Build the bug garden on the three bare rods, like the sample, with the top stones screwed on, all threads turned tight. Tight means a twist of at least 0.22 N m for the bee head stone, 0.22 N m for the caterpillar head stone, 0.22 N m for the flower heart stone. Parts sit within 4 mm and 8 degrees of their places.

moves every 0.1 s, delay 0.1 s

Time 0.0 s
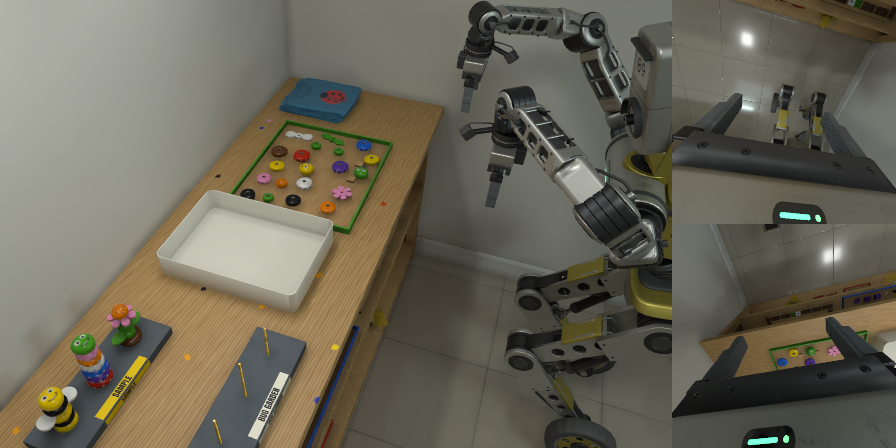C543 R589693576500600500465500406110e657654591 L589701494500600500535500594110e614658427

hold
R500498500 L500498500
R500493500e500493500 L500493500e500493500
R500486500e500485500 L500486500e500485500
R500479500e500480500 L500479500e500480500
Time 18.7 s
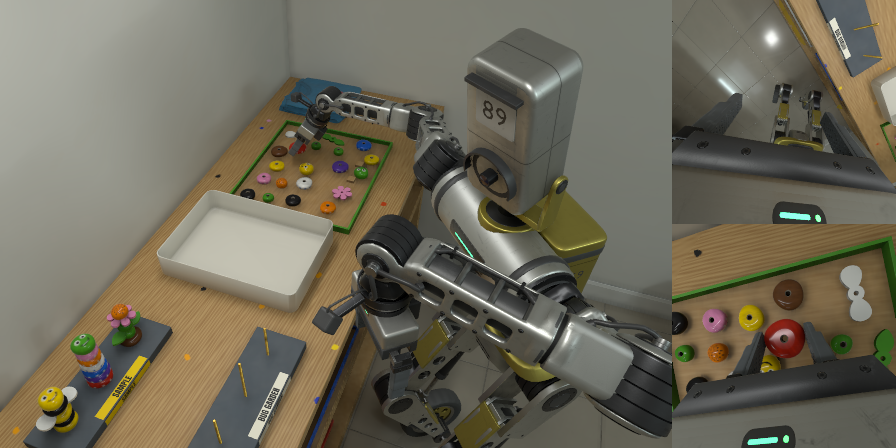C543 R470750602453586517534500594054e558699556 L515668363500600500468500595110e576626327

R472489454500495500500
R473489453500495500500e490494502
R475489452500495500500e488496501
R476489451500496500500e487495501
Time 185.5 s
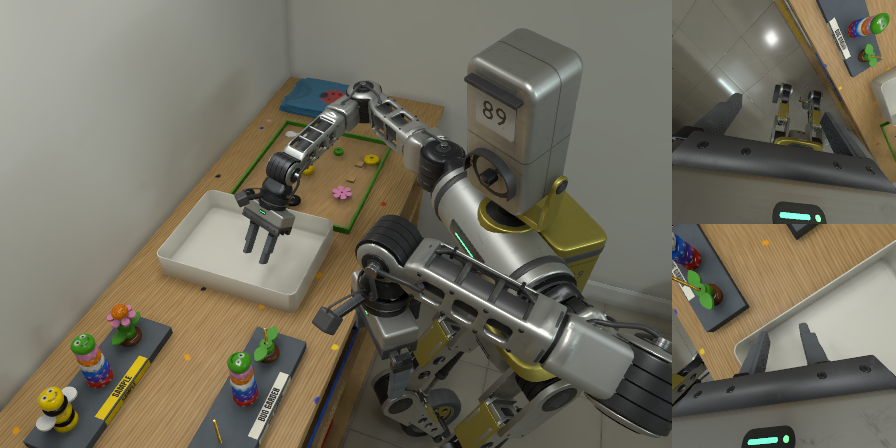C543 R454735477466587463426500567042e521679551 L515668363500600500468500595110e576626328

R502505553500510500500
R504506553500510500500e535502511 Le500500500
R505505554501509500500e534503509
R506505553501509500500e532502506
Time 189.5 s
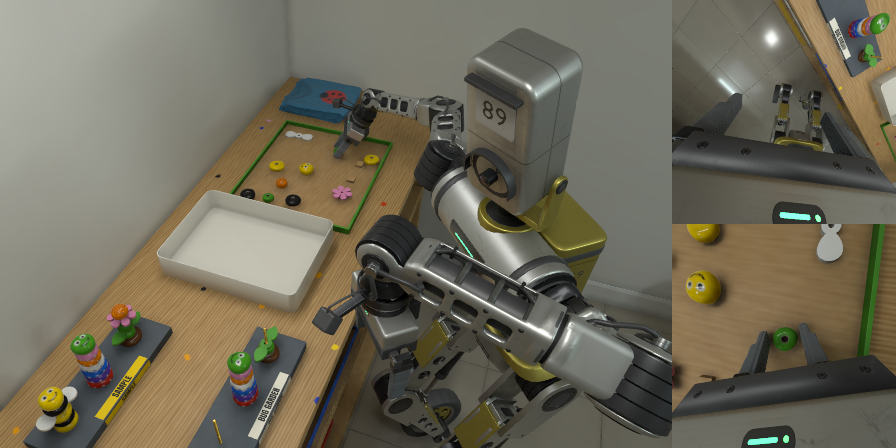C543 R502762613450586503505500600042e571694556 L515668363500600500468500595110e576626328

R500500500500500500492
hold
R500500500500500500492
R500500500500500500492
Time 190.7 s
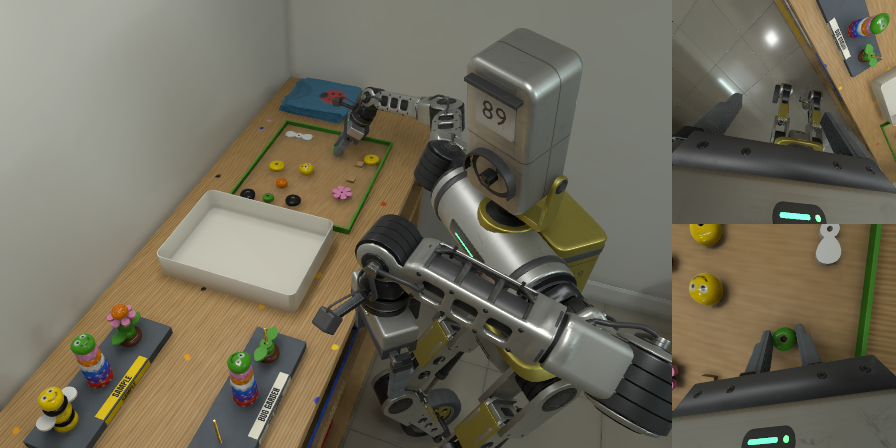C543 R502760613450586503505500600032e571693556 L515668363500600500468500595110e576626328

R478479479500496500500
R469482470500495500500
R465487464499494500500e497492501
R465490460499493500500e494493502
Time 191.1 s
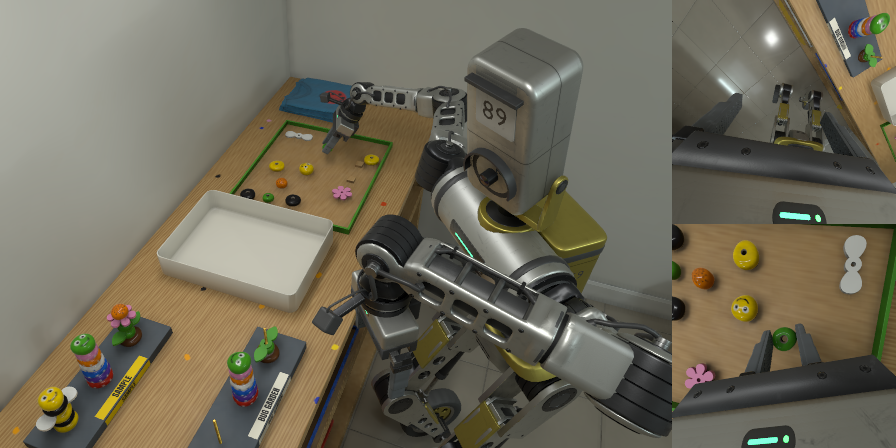C543 R492752602450587500499500600032e572687556 L515668363500600500468500595110e576626328

R466491458500493500500e491494503
R468492457500493500500
R469492457500493500500
R471493456500493500500
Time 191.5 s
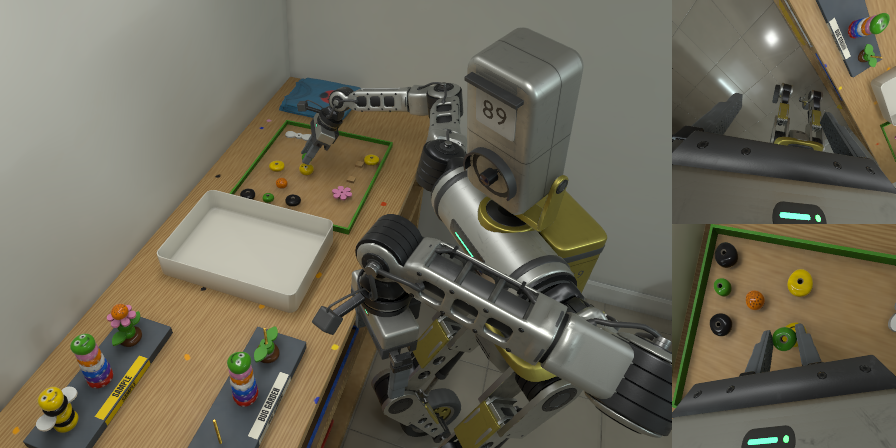C543 R477748584451587495489500599032e569684557 L515668363500600500468500595110e576626328

R472492455500493500500
R474492454499494500500e485497502
R475492453499494501500
R477493452500493501500
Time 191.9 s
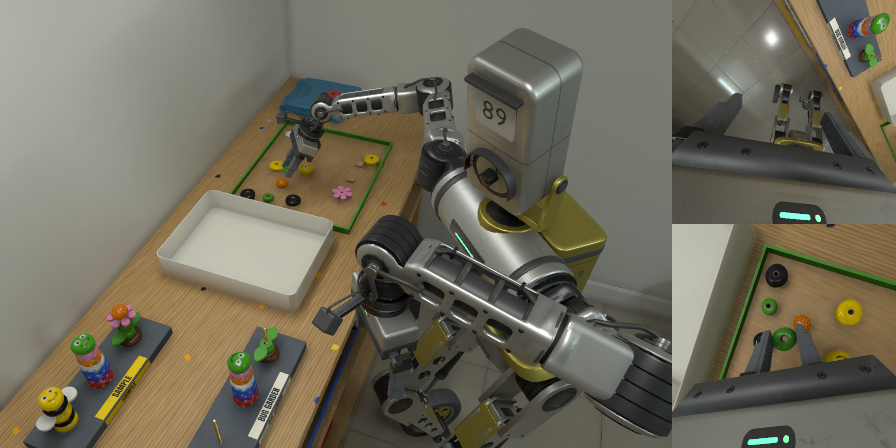C543 R465745564451587490479500598032e562681559 L515668363500600500468500595110e576626327

R480493451500493500500
R483493450500493500500
R484493449500493500500e479501499
R486493448500493500500
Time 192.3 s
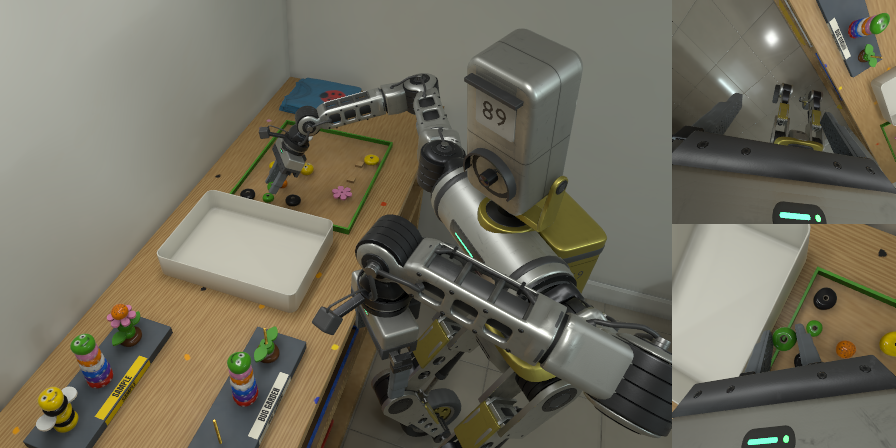C543 R457742542452587485469500595032e554679559 L515668363500600500468500595110e576626328

R488493448499493500500
R490494448499493500500
R492493448500493500500
R494493447500493500500
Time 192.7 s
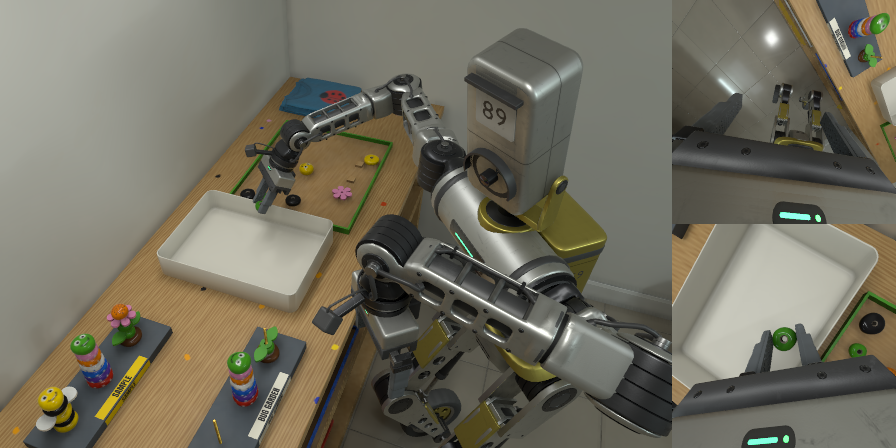C543 R452739519454586479459500591032e544679558 L515668363500600500468500595110e576626328

R496493447500493500500
R498493447500493500500
R501493446500492500500
R503493446499492500500
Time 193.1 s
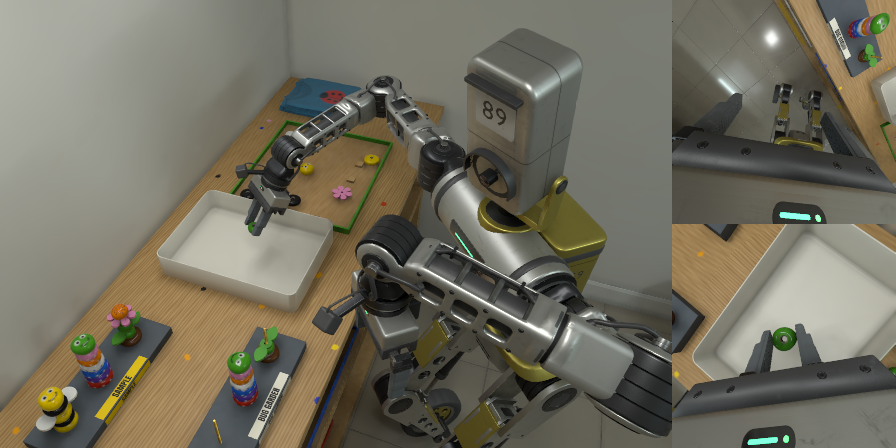C543 R450736495457587475449500586032e531678555 L515668363500600500468500595110e576626328

R504493447500492500500
R506493447500493500500
R510493447500493500500e468495481 Le500500500
R512493448500492500500e469493479
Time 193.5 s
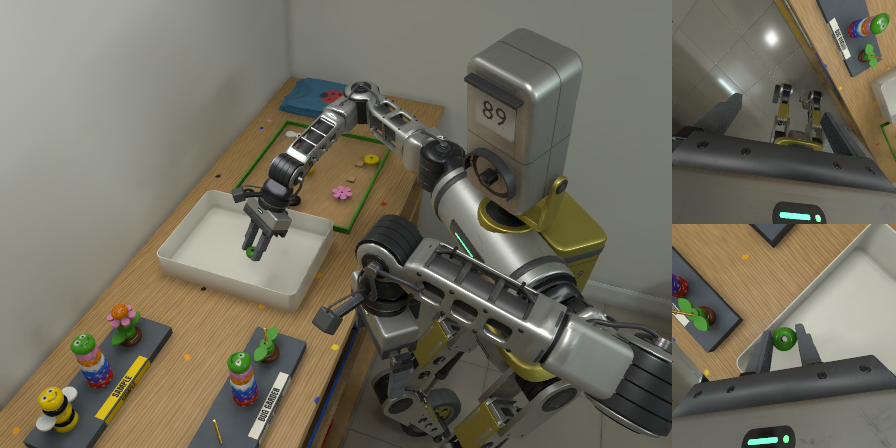C543 R453733472460587470440500580032e517679549 L515668363500600500468500595110e576626328

R513492449500492500500
R516493449499492500500
R518493450499491500500
R520493451500491500500
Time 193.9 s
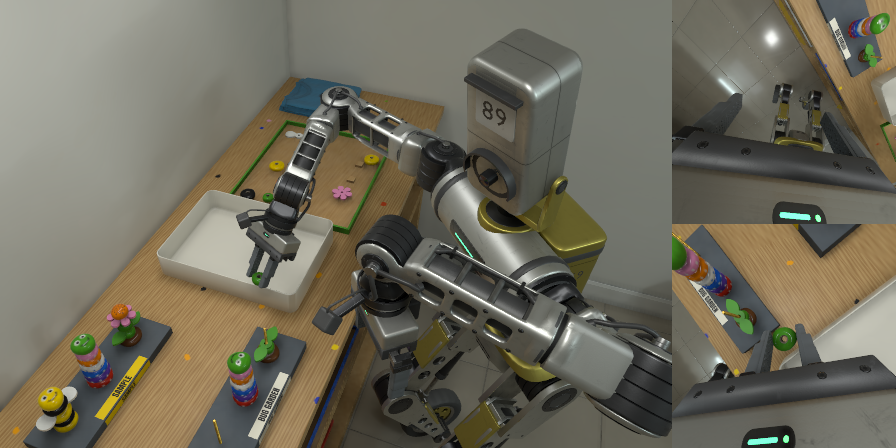C543 R459730449464586465431500572032e503676538 L515668363500600500468500595110e576626328

R520495453500492500500e474494467
R517499463500494500500
R512503476500496500500
R506506488499497500500
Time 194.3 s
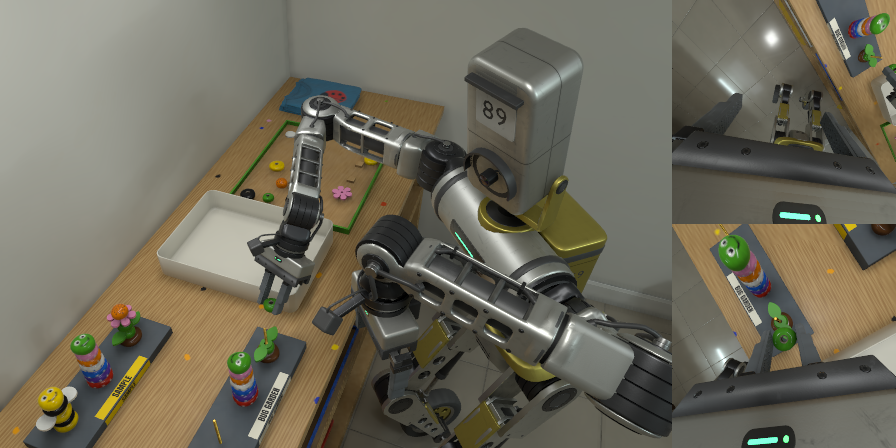C543 R467728431468587462423500564032e492674525 L515668363500600500468500595110e576626328

R501506496
R500504500
hold
hold
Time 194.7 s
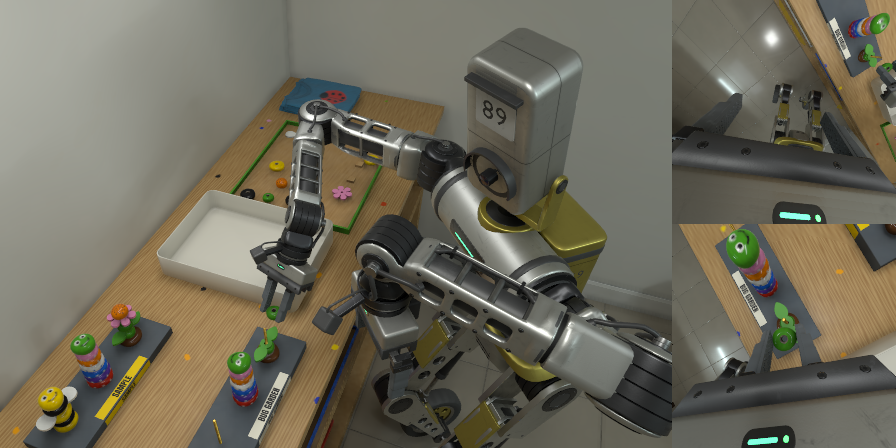C543 R468730429468586461422500563032e491676522 L515668363500600500468500595110e576626328

R497501498
R493501494
R491502490
R490503489
R492504492
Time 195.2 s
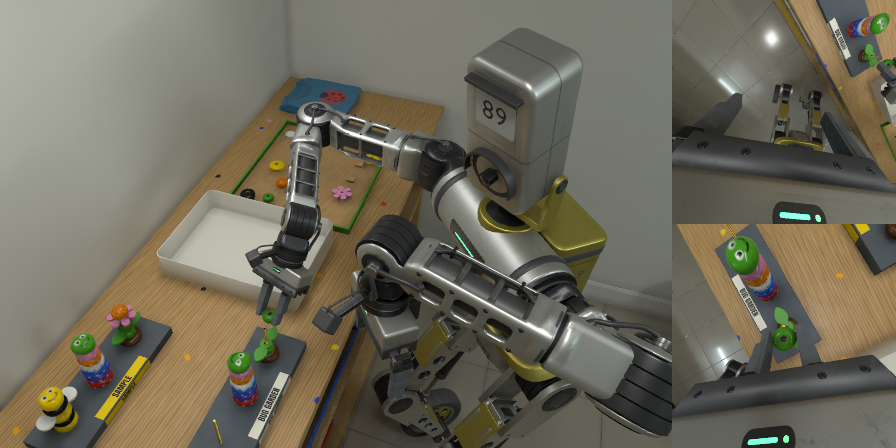C543 R465731427469586461422500563032e490676520 L515668363500600500468500595110e576626327

R495505495
R497505497
R499504498
R500504500
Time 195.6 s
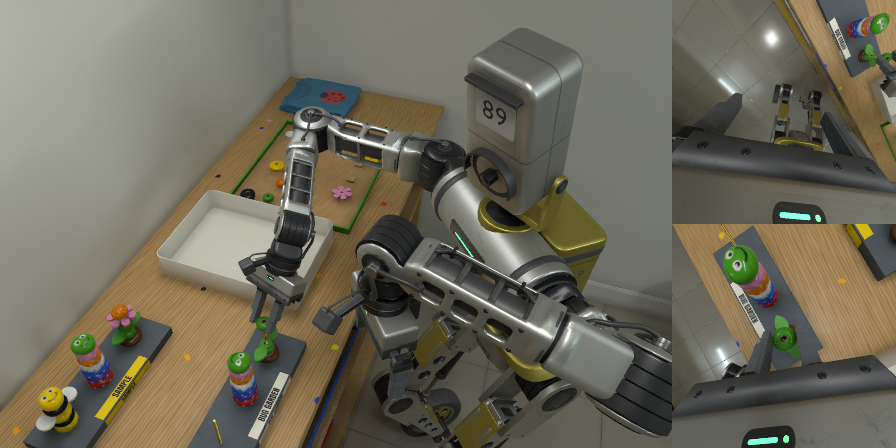C543 R463733424469586461422500563032e488677517 L515668363500600500468500595110e576626327

R500504500
R500505500
R500507500
R500515500
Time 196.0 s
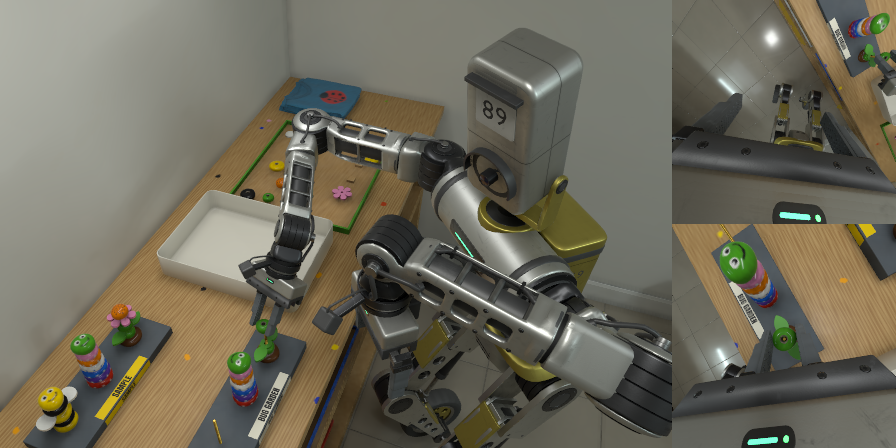C543 R463735424468586461422500563032e488678517 L515668363500600500468500595110e576626327

R500522500e499508497
R500524500e499507497
R500521501
R500513500
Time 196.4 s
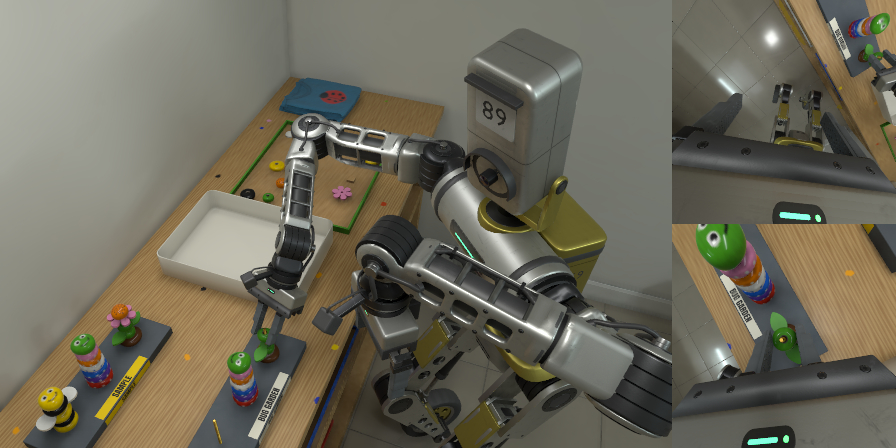C543 R463743424468586461422500563032e488681516 L515668363500600500468500595110e576626328

R500505500
hold
R500500500
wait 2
R500500500501501500510
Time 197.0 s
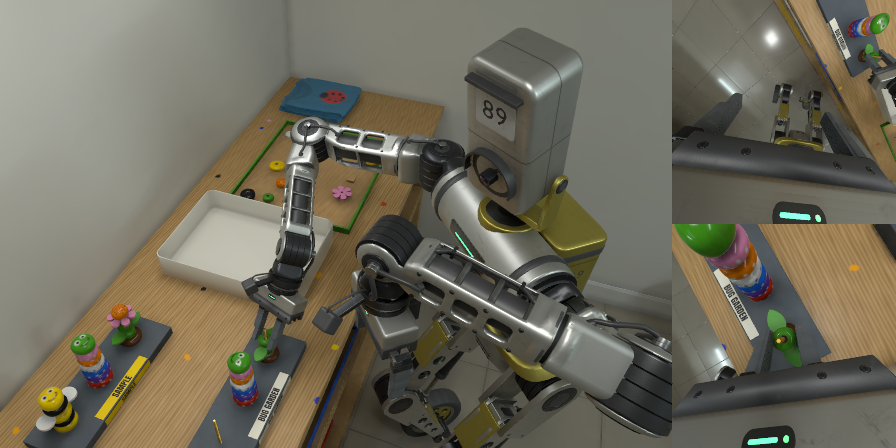C543 R463747424468586461422500563032e488683515 L515668363500600500468500595110e576626327

R500500500501501500509
R500500500500500500500
hold
hold
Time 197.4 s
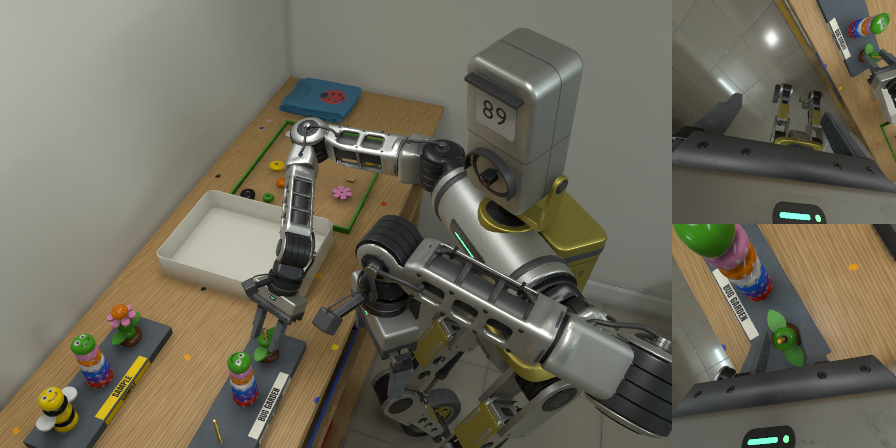C543 R463747424468587461422500563041e487683515 L515668363500600500468500595110e576626327

hold
R500492500
R500482500
R499468502
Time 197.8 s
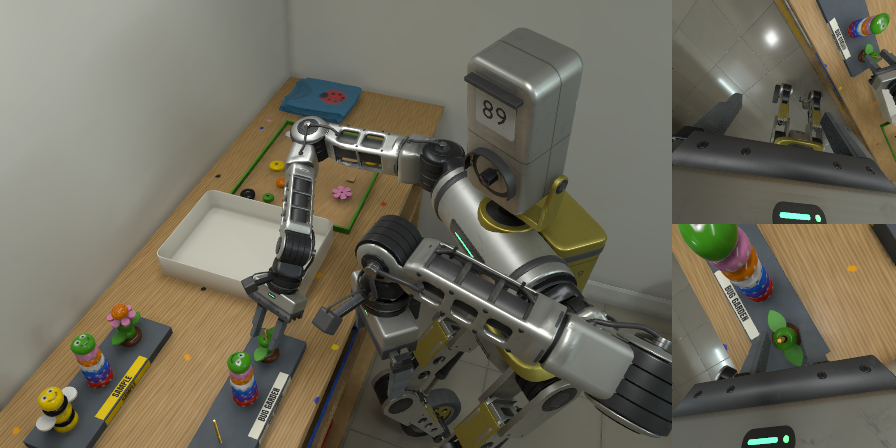C543 R463744424468587461422500563041e487682515 L515668363500600500468500595110e576626327

R497460508
R490469525500502500500
R484486541500503500500
R482498550500504499500e525498537
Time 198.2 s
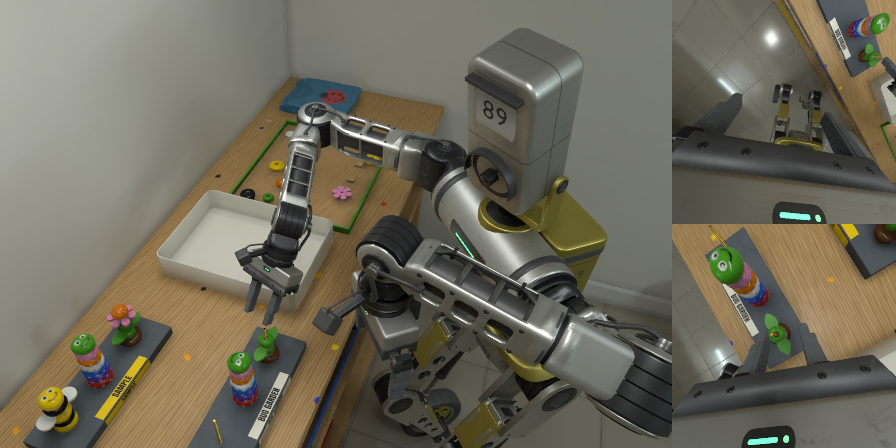C543 R460731431467586462424500565041e490676521 L515668363500600500468500595110e576626327

R483504553500504499500e528499536
R484506553500504500500
R485506553500504500500
R487507554500504500500
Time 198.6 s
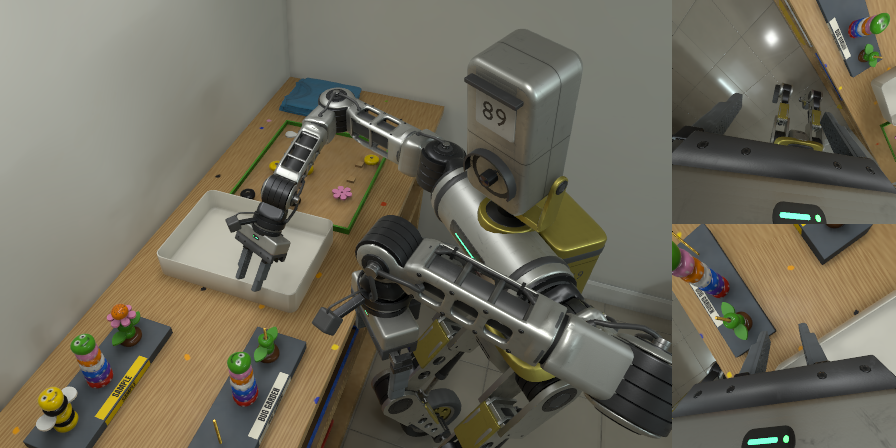C543 R452732454466587464428500569041e502677537 L515668363500600500468500595110e576626328

R488507555500504500500
R490506555501504500500
R492506554501504500500
R493506554500503500500
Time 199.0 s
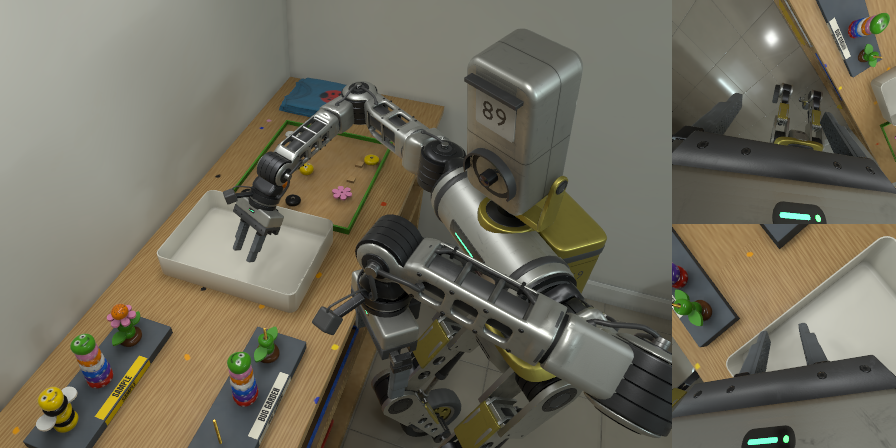C543 R447735479464587466432500573041e516678548 L515668363500600500468500595110e576626328

R495506555500503500500
R497506556500504500500
R498506556500504500500
R500506555501504500500
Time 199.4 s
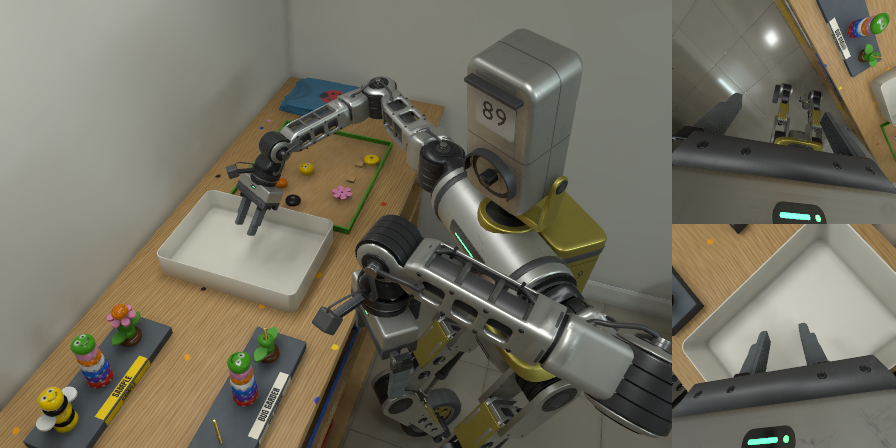C543 R446738503462587467436501577041e528679554 L515668363500600500468500595110e576626328

R502506555501504500500
R504506555500503500500e519502505
R505506555500503500500e517504504 Le500501501
R506506554500504500500
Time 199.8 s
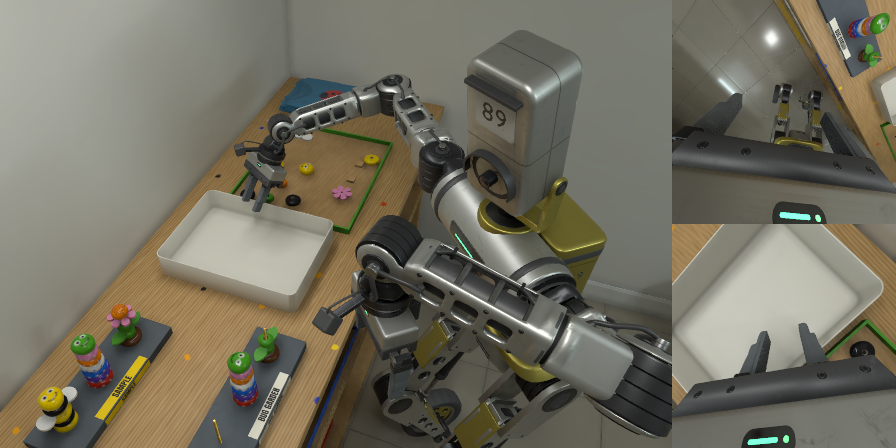C543 R447740527460587470440501580041e537678557 L515668363500600500468500595110e576626328

R508507554500504500500
R510513553501503500500
R510518548501503500500
R507524531
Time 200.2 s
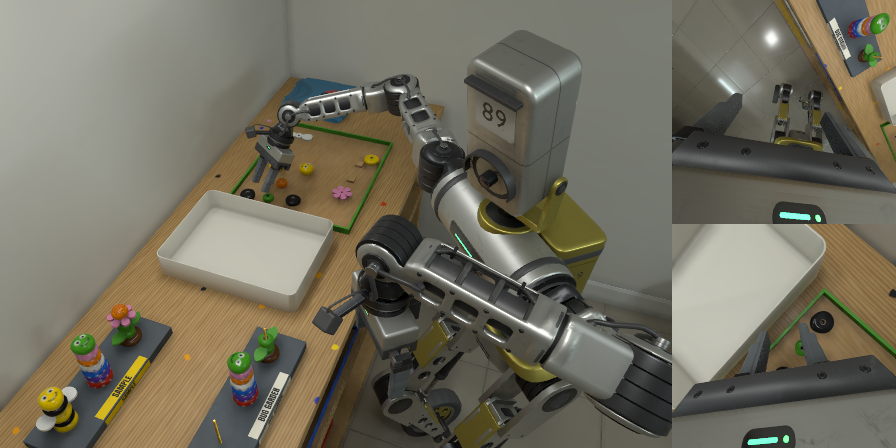C543 R450745551459587472444500583041e542679558 L515668363500600500468500595110e576626328

R503527514
R501521504
R500512501
R500505499
